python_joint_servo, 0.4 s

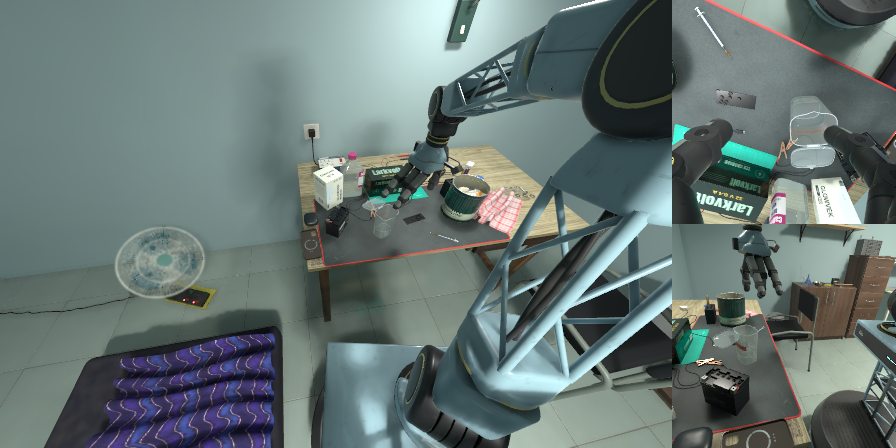R joints 27 13 24 107 -5 61 -123, 625 -56 1001, 0 1 -100, -53 85 1, 91, tips 0 -63 176, 30 124 157, 0 51 178, -30 125 157. Torso joints 347. Base. Head 2 48. Camera 18 205 1496, 67 2 -74, 3 -100 0
arm.servo_j([0.473, 0.224, 0.426, 1.876, -0.092, 1.061, -2.141])
arm.gripper.move(0.091)
arm.move_thumb(0.000, -0.063, 0.176)
arm.move_index(0.030, 0.124, 0.157)
arm.move_middle(0.000, 0.051, 0.178)
arm.move_ring(-0.030, 0.125, 0.157)
torso.move(0.347)
base.move(0.000, 0.000, 0.000)
head.move(0.034, 0.839)

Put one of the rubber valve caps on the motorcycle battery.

arm.servo_j([0.462, 0.275, 0.324, 1.758, -0.079, 1.126, -2.080])
arm.gripper.move(0.060)
arm.move_thumb(0.000, -0.049, 0.176)
arm.move_middle(0.000, 0.032, 0.160)
head.move(0.035, 0.839)
